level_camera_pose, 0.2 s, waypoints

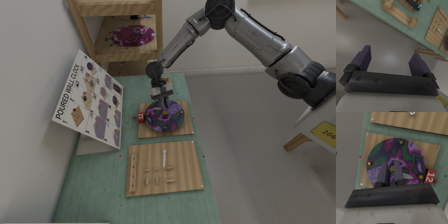R -10 564 478, 25 82 -51, -90 0 -44, 14. L 404 385 -182, -59 81 2, -31 -25 92, 94. Base. Camera 659, 0 79 62, 100 -1 0
R497641369525582449410500456014 L601596205441581502469475592094 B500500500

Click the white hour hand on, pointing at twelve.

R497642369526582449410500456000
